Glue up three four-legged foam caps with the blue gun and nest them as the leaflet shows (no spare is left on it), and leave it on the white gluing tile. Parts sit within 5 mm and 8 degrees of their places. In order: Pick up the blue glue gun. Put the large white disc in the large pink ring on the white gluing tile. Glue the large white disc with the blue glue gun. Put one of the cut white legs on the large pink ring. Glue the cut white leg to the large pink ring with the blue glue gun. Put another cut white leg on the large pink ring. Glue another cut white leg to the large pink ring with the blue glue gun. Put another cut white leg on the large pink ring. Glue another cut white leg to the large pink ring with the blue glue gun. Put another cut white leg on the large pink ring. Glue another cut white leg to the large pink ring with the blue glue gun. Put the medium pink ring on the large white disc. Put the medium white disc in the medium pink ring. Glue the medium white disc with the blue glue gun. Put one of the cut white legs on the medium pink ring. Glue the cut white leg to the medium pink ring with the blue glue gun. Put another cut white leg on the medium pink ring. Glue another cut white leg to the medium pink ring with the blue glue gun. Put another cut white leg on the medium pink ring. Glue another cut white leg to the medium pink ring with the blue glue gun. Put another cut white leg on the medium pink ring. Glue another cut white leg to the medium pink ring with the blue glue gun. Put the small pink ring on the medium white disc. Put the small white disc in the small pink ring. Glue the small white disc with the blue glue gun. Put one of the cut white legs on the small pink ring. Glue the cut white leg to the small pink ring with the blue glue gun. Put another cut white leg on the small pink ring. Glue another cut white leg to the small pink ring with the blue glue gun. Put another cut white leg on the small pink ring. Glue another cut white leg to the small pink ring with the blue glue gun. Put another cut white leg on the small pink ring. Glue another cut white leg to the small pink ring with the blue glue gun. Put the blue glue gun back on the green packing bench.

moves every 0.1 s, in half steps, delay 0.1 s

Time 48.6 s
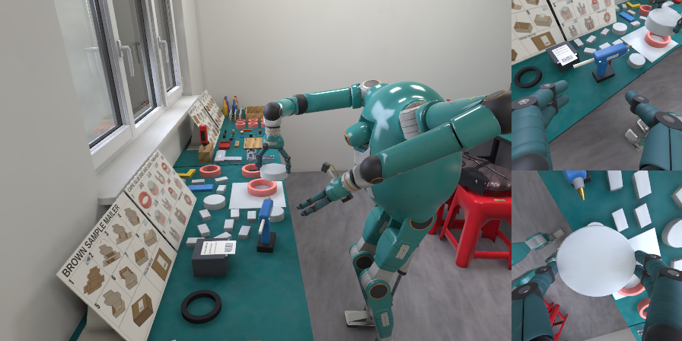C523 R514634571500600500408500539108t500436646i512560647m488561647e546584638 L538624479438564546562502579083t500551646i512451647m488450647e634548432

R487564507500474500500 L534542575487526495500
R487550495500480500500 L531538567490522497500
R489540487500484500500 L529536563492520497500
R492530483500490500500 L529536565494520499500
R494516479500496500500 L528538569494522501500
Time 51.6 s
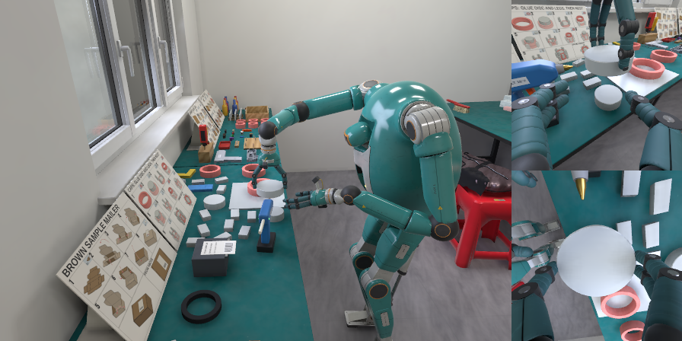C523 R510652568501600500402501518108t500436646i512560647m488561647e547591632 L529657545416527546550506587083t500551646i512451647m488450647e644652482

L450522413506464499500
L459522418506468499500
L466522425504470500500
L473520439504476500500e495506533
L479514456502482498500e494504523
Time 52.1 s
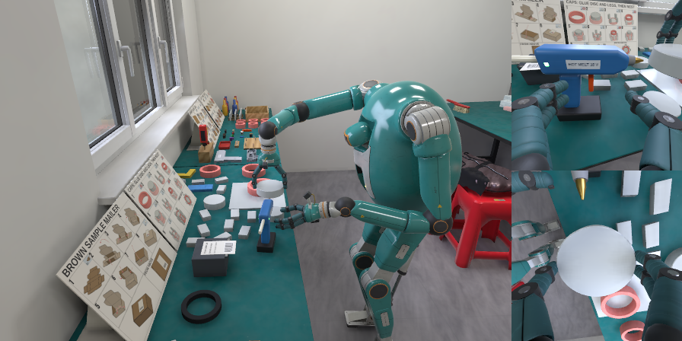C523 R510652568501600500402501518108t500436646i512560647m488561647e547591632 L517663522406525521522501598083t500551646i512451647m488450647e646655494

L487508473502488498500e494504517
hold
hold
hold
R509504487500498500500 L484504498498500502500t500498500i500501500m500501500
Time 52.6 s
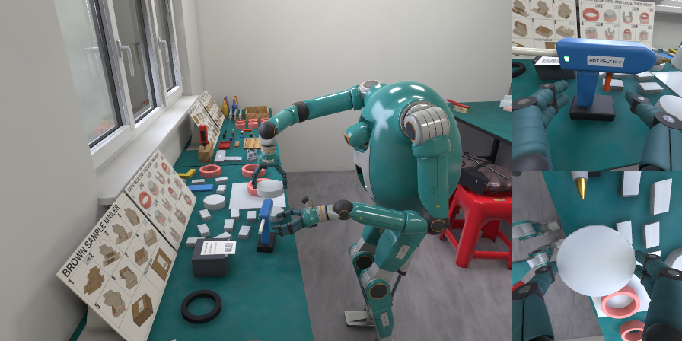C523 R510652568501600500402501518108t500436646i512560647m488561647e547591632 L515665517405526515515499599083t500551646i512451647m488450647e645656497

R513510474 L467508495t500495500
R509510469 L462510498t500492500i500504500m500504500
R501504474 L468508501t500499500i500500499m500501500
R500500486i500495500m500492501 L474506503t500497500i500503500m500503500
L476506501t500504500i500499500m500499500
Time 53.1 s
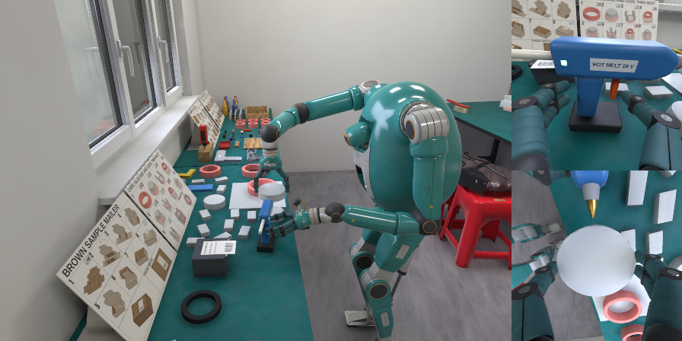C523 R511653562501600500401501517108t500436646i512560647m488561647e547592628 L508666517404525515515500599075t500545646i512453647m488453647e638657497

R500500500 L481506496i500499500
L487502493
L495502494
hold
hold
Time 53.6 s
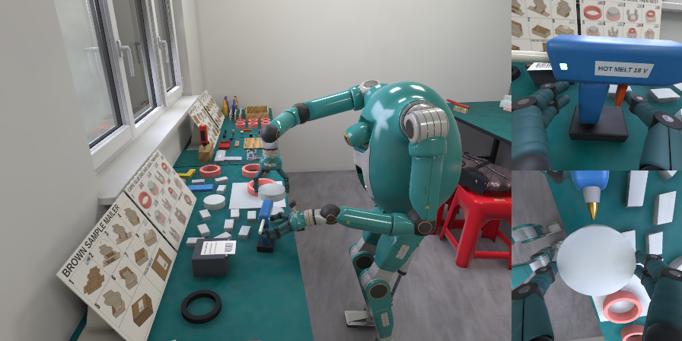C523 R511653562501600500401501517108t500436646i512561646m488561647e547591627 L504667516404525515515500599079t500549646i512452647m488452647e634657496

Lt500496500i500504500m500503500
Lt500495500i500505500m500504500
Li500505500
Lt500497500i500505500m500504500
Lt500502500i500505500m500505500
Li500505500
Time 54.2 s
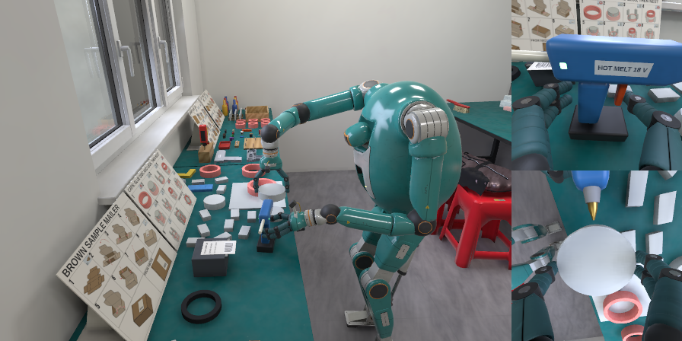C523 R511653562501600500401501517108t500436646i512561646m488561647e547591627 L504667516404525515515500599071t500545646i512458647m488456647e634657496

Li500505500m500505500
Li500505500m500505500
Lt500501500i500505500m500505500
Li500505500m500505500
Li500505500m500505500
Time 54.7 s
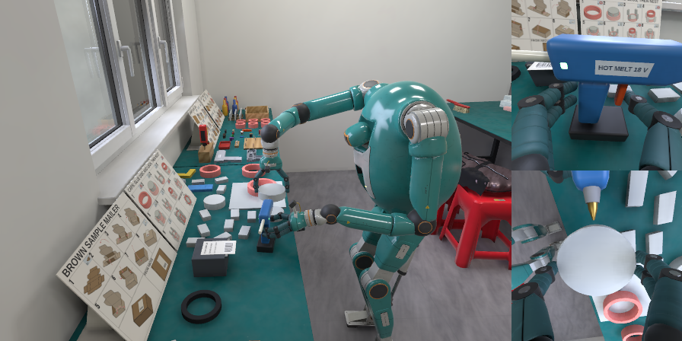C523 R511653562501600500401501517108t500436646i512561646m488561647e547591627 L504667516404525515515500599066t500548646i512465647m488463647e634657496

Li500505500m500505500
Li500505500m500505500
Li500505500m500506500
Lt500496500i500502499m500503499
Lt500487499i500508498m500509498
Lt500476497i500515496m500516496
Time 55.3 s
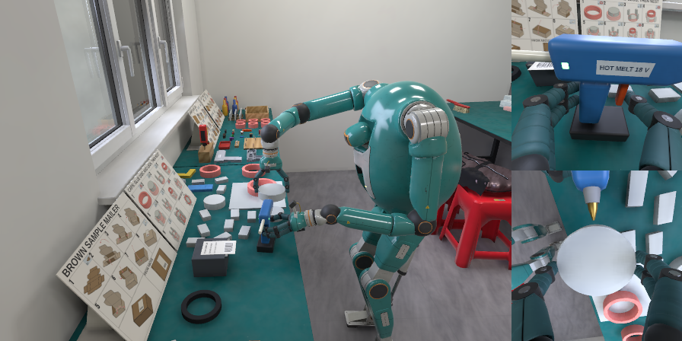C523 R511653562501600500401501517108t500436646i512561646m488561647e547591627 L504667516404525515515500599060t500547646i512470647m488468647e634657496

Lt500472495i500521494m500522494
Li500521494m500521494
Lt500476493i500525492m500526492
hold
Lt500475493
L500500502500500500500
Lt500480496i500518495m500518495
Lt500493499i500506499m500506499
Lt500501500i500499500m500499500
Lt500502500i500498500m500498500
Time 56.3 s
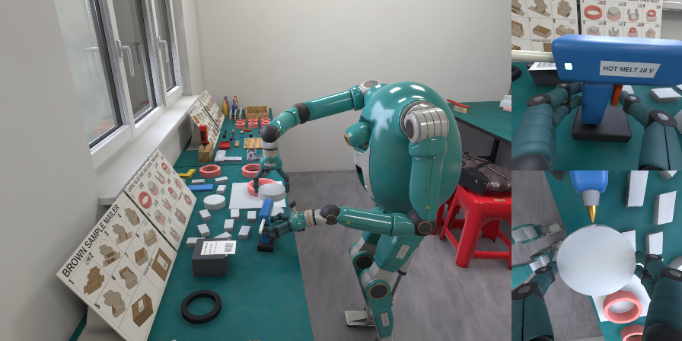C523 R511653562501600500401501517108t500436646i512561646m488561647e547591627 L504667516404525514515501599046t500538645i512475646m488473646e634657496

Lt500503500i500497500m500497500
Lt500501500i500497500m500497500
Lt500508500i500483500m500484500
Lt500510500i500478499m500480499
Lt500510500i500484500m500486500
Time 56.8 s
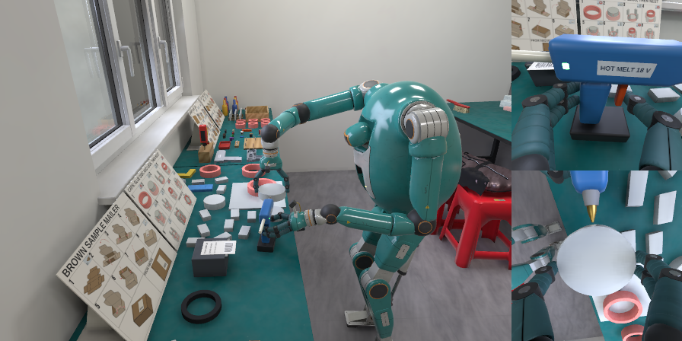C523 R511653562501600500401501517108t500436646i512561646m488561647e547591627 L504667516404525515515500599062t500546645i512468647m488466647e634657497

Lt500504500i500494500m500495500
Lt500497500
Lt500493500
R500500504 Lm500501500
R505500524
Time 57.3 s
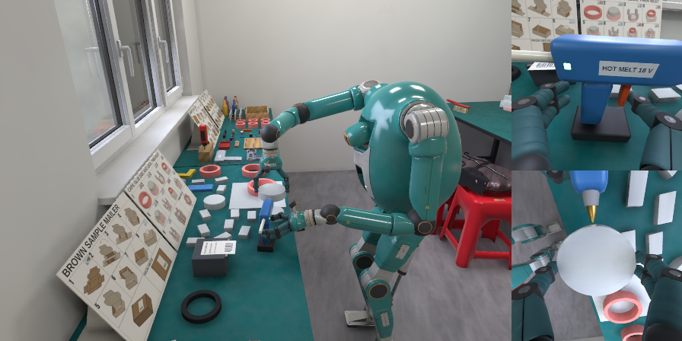C523 R511653562501600500401501517108t500436646i512561646m488561647e547591627 L504667516404525515515501599083t500553645i512453647m488453647e634657496

R507502549502500502500 Lt500498500
R504502578502498502500 Lt500498500
R499504599500496500500 Lt500497500
R490508610500494498500e522506592
R484510616500492498500
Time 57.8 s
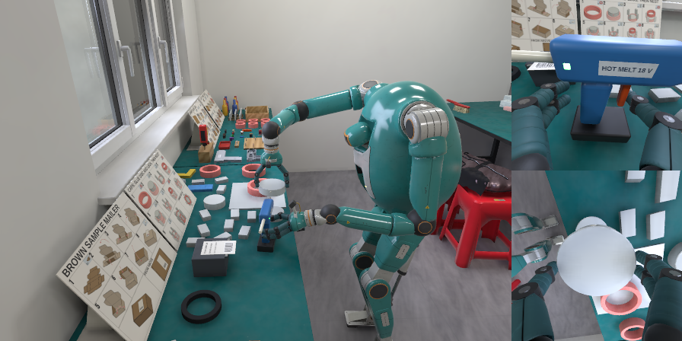C523 R512653574500600501401499516108t500436646i512561646m488561647e548592642 L504667516404525515515500599079t500549645i512453647m488453647e634657496

R481512619500490498500
R479512619500488500500 Lt500497501
R476514615500490500500
R476516613502490500500
R477518603502490500500 Lt500497500
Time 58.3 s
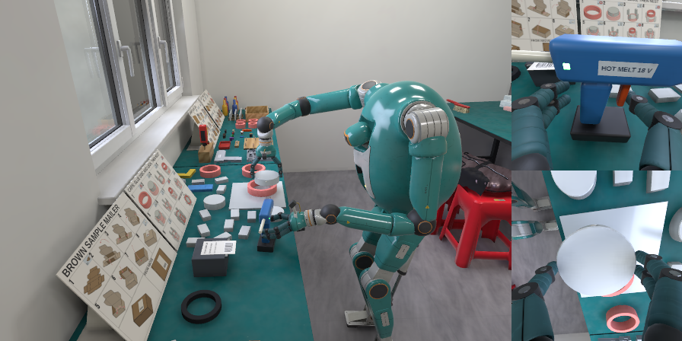C523 R507657609500600500400500506108t500436646i512561646m488561647e556591664 L504667516404525515515500599078t500548646i512453647m488453647e634657496

R479520587500492500500
R485522564500496500500
R490520541
R496512519500498500500
R499504506
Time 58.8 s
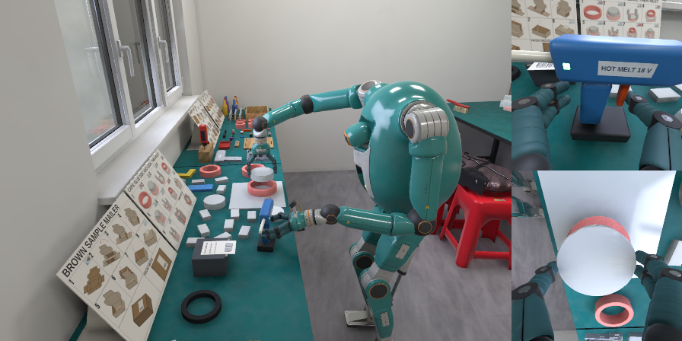C523 R502662630500600501400500500108t500436646i512561646m488561647e561591673 L504667516404526515515500599077t500547646i512453647m488453647e634657496

R500500500
Lt500498499
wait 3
R498500498 Lt500497500
hold
hold
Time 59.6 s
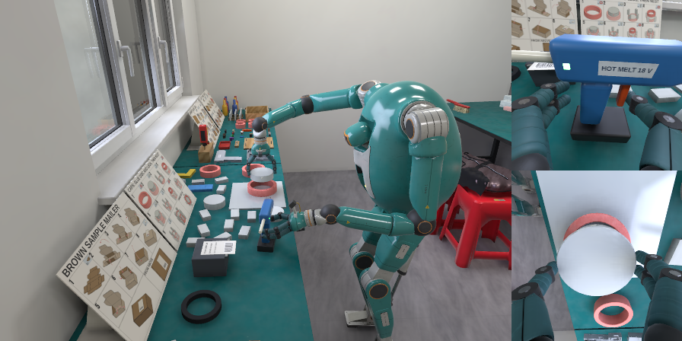C523 R502663630500600501400500500108t500436646i512561646m488561647e561591673 L504667516404525515515501599078t500548645i512453647m488453647e634657497

Rt500509501i500494501m500491501
hold
R502508498 Lt500497501
R500524498502500500500
R500534498504500500500
R500534496504500500500
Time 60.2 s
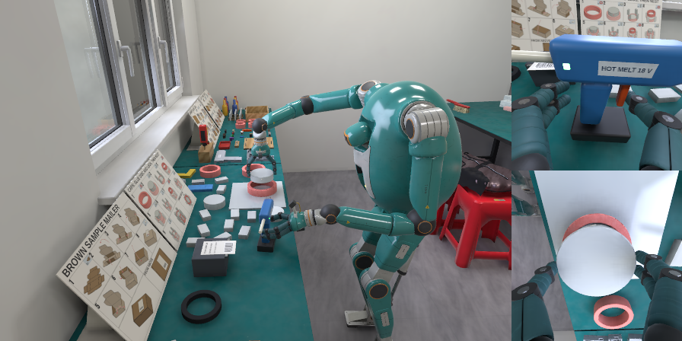C523 R502664630500600501400500500108t500436646i512561646m488561647e561592672 L504667516404525515515500599077t500548645i512453647m488453647e634657497

R500528498
R500522500
R500516500
R500516500
R500518500
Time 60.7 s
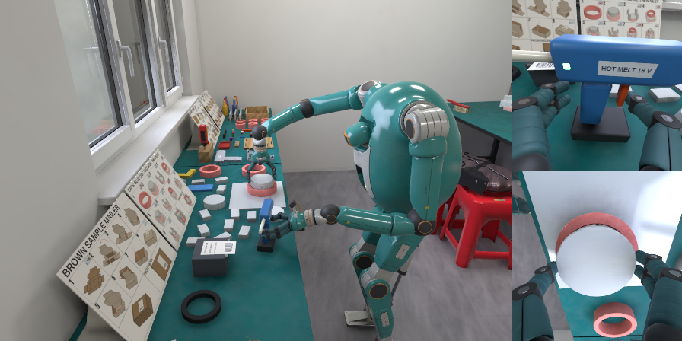C523 R501672630501600503400501500108t500436646i512561646m488561647e561596670 L504667516404525515515500599077t500547646i512453647m488453647e634657496

R500516498
R500510496t500505501i500497501m500496501
Rt500499500i500500501m500500501
R500502500t500498500i500502500m500502500 Lt500498499
Rt500497500i500503500m500502500
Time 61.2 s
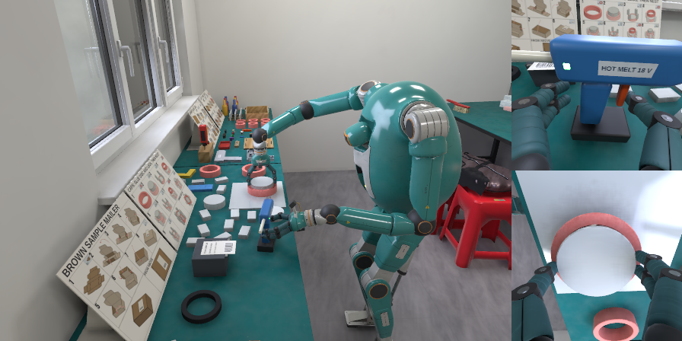C523 R501675629500600503400501500109t500435646i512561646m488562647e561597669 L504667516404525515515500599077t500547646i512453647m488453647e634657496

R500500500t500497500i500504500m500503500
Rt500495500i500507500m500506500
Rt500497500
Rt500499500i500503500
hold
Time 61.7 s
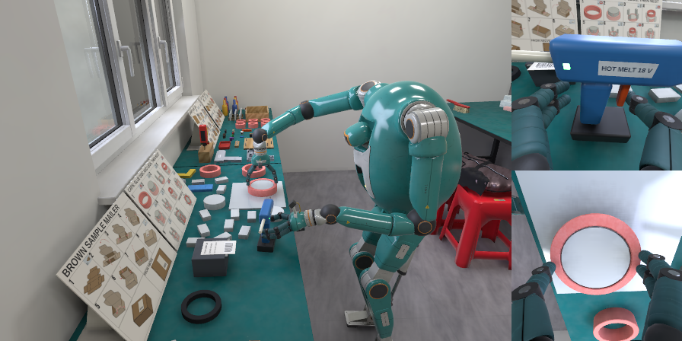C523 R501675629500600503400500500123t500429646i512569647m488569647e561597669 L504667516404525515515501599078t500548645i512453647m488453647e634657497

hold
R500492500500504500500t500510500i500491500m500492500 Lt500497501
R500480498500508500500t500513500i500488500m500489500
R500476496500514500500i500488500m500489500
R501484494502524502500t500507500i500489500m500489500
R499492492502534504500t500504500i500488500m500489500
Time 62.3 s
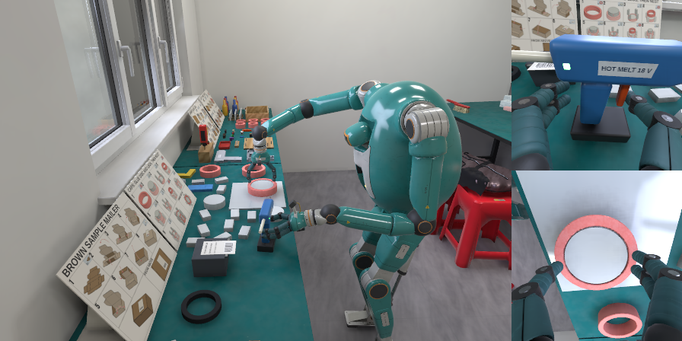C523 R501672629501600503400500508099t500442646i512557647m488558647e560596669 L504667516404525515515500599077t500547646i512453647m488453647e634657497

R499498490505544506500t500504500i500495500m500490500
R501500490505552506500t500505500i500495500m500496500
R501500488505560506500t500507500i500497500m500497500
R500498486505566508500t500499500
R500498484505568508500t500502500i500494500m500494500
